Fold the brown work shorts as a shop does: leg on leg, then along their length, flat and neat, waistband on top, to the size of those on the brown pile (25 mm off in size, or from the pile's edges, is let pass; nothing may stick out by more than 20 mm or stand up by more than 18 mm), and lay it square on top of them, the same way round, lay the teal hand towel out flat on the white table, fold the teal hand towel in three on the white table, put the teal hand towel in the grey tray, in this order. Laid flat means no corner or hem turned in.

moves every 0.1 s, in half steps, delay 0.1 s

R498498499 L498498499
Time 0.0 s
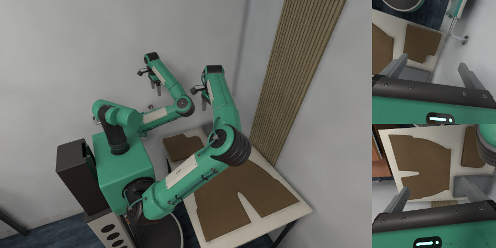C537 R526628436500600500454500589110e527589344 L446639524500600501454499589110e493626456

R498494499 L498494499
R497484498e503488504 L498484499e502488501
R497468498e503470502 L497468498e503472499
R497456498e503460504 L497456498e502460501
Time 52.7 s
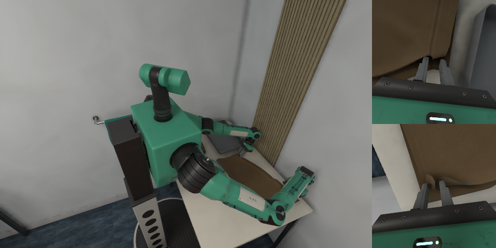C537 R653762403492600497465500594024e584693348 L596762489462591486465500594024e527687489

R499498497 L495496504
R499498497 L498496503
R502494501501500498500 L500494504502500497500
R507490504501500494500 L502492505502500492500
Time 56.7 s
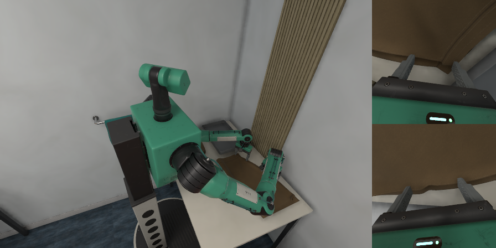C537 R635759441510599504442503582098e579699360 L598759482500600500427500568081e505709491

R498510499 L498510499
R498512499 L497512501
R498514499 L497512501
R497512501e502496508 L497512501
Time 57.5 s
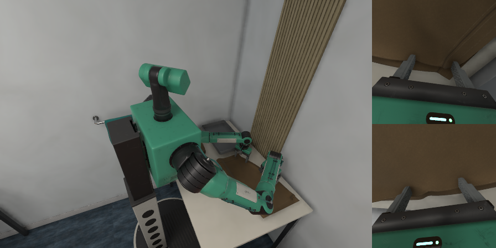C537 R635765441509600503442502582098e578699361 L598765482500600500427500568078e505710490

hold
hold
hold
L497500501500500500503
R497500501498500499503 L497500501500500500503
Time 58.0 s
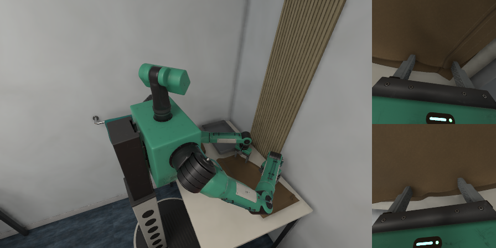C537 R635765441509600504442502582098e578699361 L598765482500600500427500568078e505710490

hold
R497498501500500500497 L497500501498500499497
hold
hold
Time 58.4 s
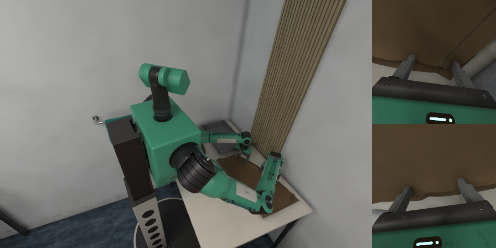C537 R635765441509600504442502582098e578699361 L598765482500600500427500568078e505710490

hold
R500500500 L500500500
R502500501 L502500501
R503498502499500497503 L505500503
R505498503 L506500506500500500503
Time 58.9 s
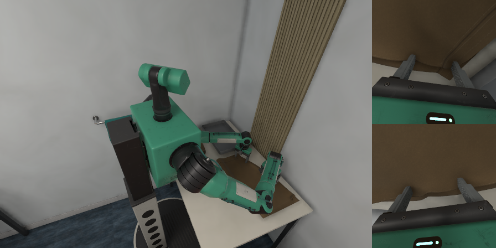C537 R635765441509600504442502582099e578699362 L598765482500600500427500568078e505710490

R507500504500500500497 L506498506
R508500502 L507498504
R506498501 L507500504500500500497
R506498501 L507500504
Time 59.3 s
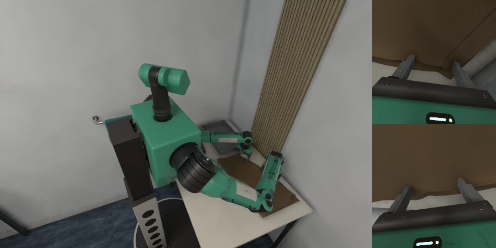C537 R637765442509600504442502582098e579699363 L600765483499600500427499568080e507708490

R506498501 L507498504
R505498503 L507498504499500497500
R505500503 L505498503
R503500502498500499503 L503498502
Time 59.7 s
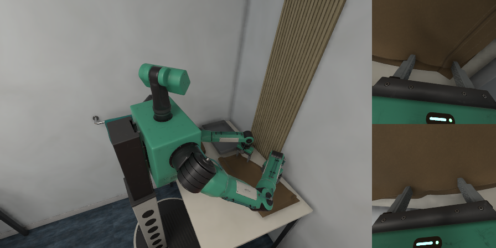C537 R638765442509600504442502582098e579698364 L602765484500600500427500568078e509707490

L502500501500500500503
hold
R497498501501500498497
L497498501500500500497
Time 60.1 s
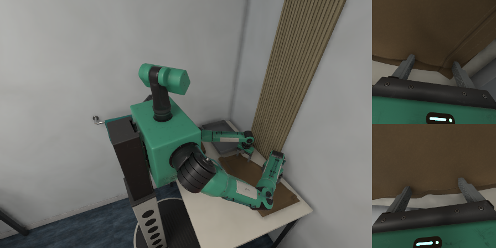C537 R639765442509600503442502581101e579697365 L603765484499600500427500568081e509706490

hold
hold
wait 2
R498500499500502500503
L498500499499500497503
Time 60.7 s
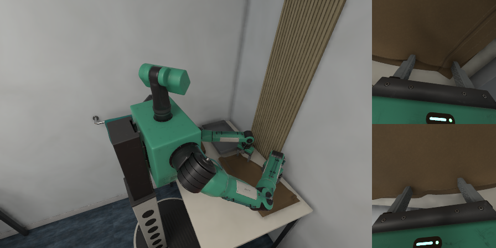C537 R639765442509599504442502582098e579698365 L602765485499600500427499568078e509706490

hold
R499498502498500499497 L499500502500500500497
hold
L498500499
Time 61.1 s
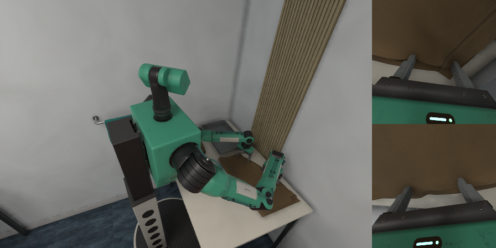C537 R639765442509600503443503582098e579698365 L603765485500600500427500568078e509706490

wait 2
R498500499
R498500499501500498503 L498500499500500500503
hold
L497500501500500500497
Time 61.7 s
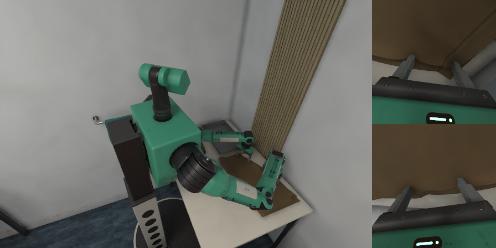C537 R639765442509599504442502582098e579698365 L603765484500600500427500568081e509706490

R497498501500500500497
L497498501
R498490499 L498490499499502497500
R498482499498502499500 L498484499
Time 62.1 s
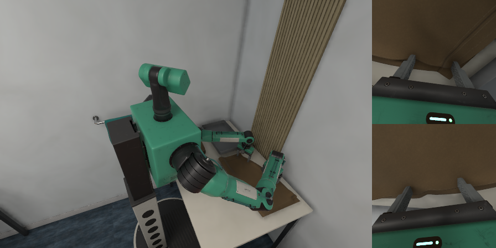C537 R639765442509599504442502582098e579698365 L603765484499600500427499568078e509706490

R498476499 L498478499499502497500
R497474501500504500500 L497474496502504497503
R497476501 L497474494502506497500
R498478499500504500500 L495474493502506497500
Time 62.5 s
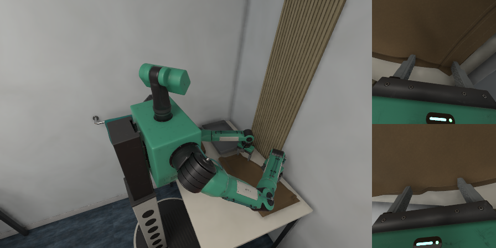C537 R639761442510599503444503583097e580697364 L602761484501600501428501570080e508707491

R498484499500504500500 L494474490502506497500
R497488501500506500493 L492474482502510497496
R496492500501508503500 L485474469503512495500
R496492500501508503490 L477472455504514493497
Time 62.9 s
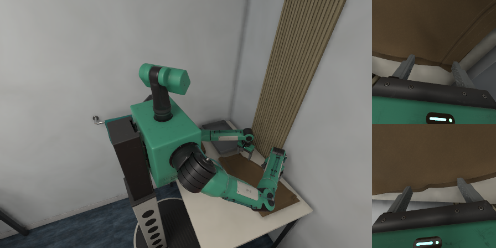C537 R638758442509600503447502585094e580697363 L602756481504600502433501574077e506708491

R496492500499508502500 L471472440504514493500e480516495
R495494502499508502494 L467474431504514493500
R495494502501508503500 L466478426503516495500
R496496500501508503495 L465484423503516495496
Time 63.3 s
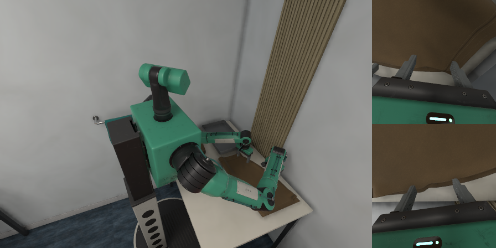C537 R638757442508600503452501588078e580697364 L596750469510599504441503581074e501712490

R496496500499508502500 L470488426504514493500
R496498500499508502497 L475494431505514496497
R496498500500506500500 L479500435505512496500
R496500500500506500497 L480504438503510495500
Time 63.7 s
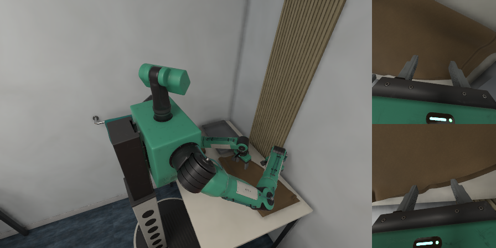C537 R637756442506600502458501591070e580697365 L590748453515599506451502587067e498716485

R497500501500506500500 L481504439503510495500
R497502501500504500497 L485506441505510496496
R496504500500504500500 L486510444505508496500
R496504500499504502500 L486510447502508497500
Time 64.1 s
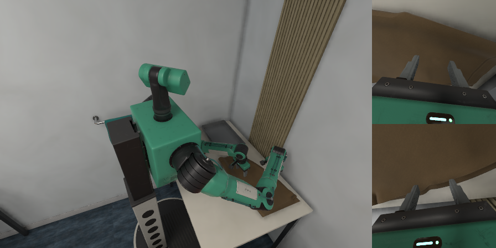C537 R637757442506600502461500592064e580697365 L586749439519598508458501591063e496718479

R497502501499504502500 L489512450502508497500
R497502501500504500496 L490514453502508497500
R497502501 L490514456502506497500
R496502500500502500500 L493512464502506497497
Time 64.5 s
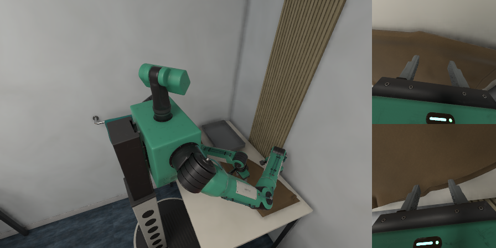C537 R637758442505600501464500593060e579697366 L584752428522597509463500593063e496719474

L496506479e505498496
R497500501
hold
hold
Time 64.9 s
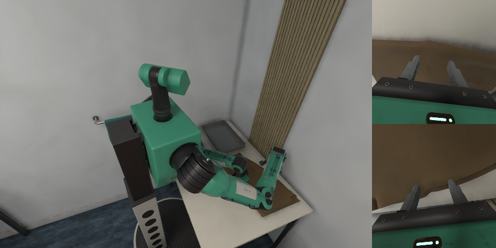C537 R637759442505600501465500594060e579698366 L583754422524597509466500594060e496719472

hold
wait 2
R498500499 L499504502
R498504499 L499510502
R497508501 L501514503
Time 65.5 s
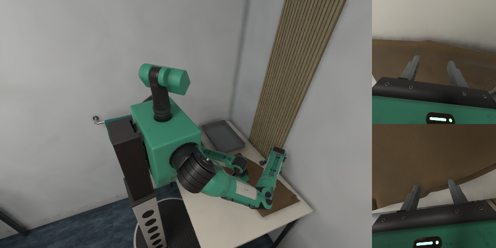C537 R637759442505600501465500594060e579698366 L583754423524597509466500594060e496719472

R496508500 L503516502
R496510500 L503518502
R496510500 L501520503
R497510501 L501520503
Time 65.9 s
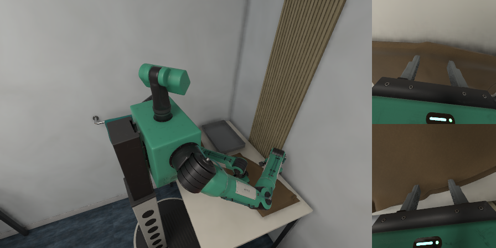C537 R636762442505600501465500594060e578698366 L584758423524597509466500594060e496719471

R497510501 L501520503
R497510501 L503520502
R496510500 L503518502
R496506500 L501514503
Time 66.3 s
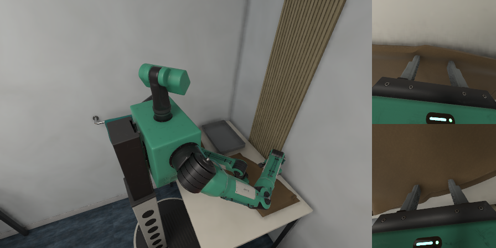C537 R636764442505600501465500594060e578699367 L585763423524597509466500594060e495720471

R497504501 L499510502
R497502501 L499506502
hold
hold
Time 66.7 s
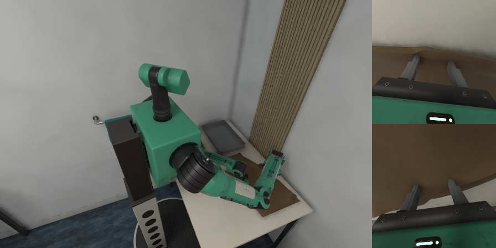C537 R636766442505600501465500594060e577699367 L585765424524597509466500594060e495720471

hold
R497502501500500500495 L497504501500500500495
hold
hold
R498502499
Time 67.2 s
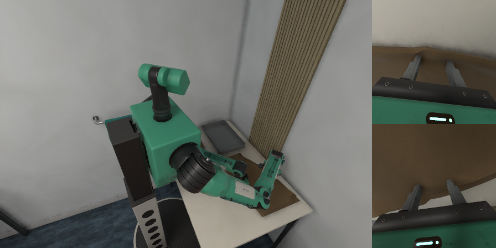C537 R636766442505600502465500594055e577699367 L586765424524597509466500594055e495720471

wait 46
R498502499500500500494 L497504501500500500495
hold
hold
hold
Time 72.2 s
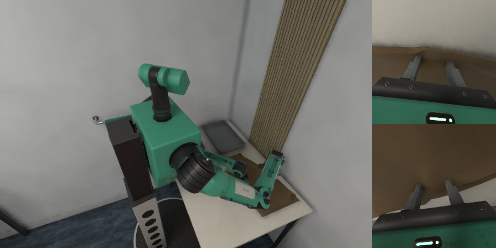C537 R636766442505600502465500594049e577699367 L586765424524597509466500594055e495720471

hold
hold
R498502499500500500495 L497504501500500500495
hold
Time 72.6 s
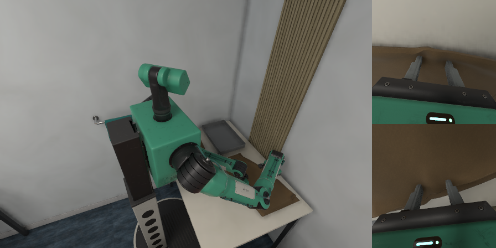C537 R636766442505600502465500594045e577699367 L586765424524597509466500594045e495720471

hold
hold
R498502499500500500495 L497504501500500500495
hold
L497504501500500500497
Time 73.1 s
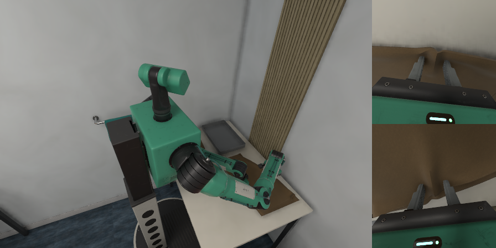C537 R636766442504600502465500594040e577699367 L586765424524597509466500594041e495720471

hold
R497502501500500500495 L497504501499500502497
hold
hold
